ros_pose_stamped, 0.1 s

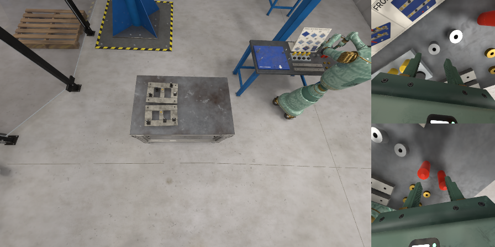R 558 -200 862, 0 0 -100, 71 -71 0, 54. L 558 -10 827, 0 0 -100, -71 -71 0, 54. Base. Camera -996 2086 2161, 30 -6 -95, -2 -100 5
right_pose: {position: {x: 0.5582, y: -0.1999, z: 0.8618}, orientation: {x: 0.924, y: 0.382, z: 0.000, w: 0.000}}
right_gripper: {position: 0.0537}
left_pose: {position: {x: 0.5578, y: -0.0104, z: 0.8266}, orientation: {x: -0.924, y: 0.382, z: 0.001, w: 0.001}}
left_gripper: {position: 0.0537}
base: {forward: 0.0000, left: 0.0000, turn_left: 0.000}

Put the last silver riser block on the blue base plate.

right_pose: {position: {x: 0.5583, y: -0.2000, z: 0.8618}, orientation: {x: 0.924, y: 0.382, z: 0.000, w: 0.000}}
left_pose: {position: {x: 0.5573, y: -0.0125, z: 0.7810}, orientation: {x: -0.923, y: 0.386, z: -0.001, w: 0.002}}
base: {forward: 0.0000, left: -0.0001, turn_left: 0.000}
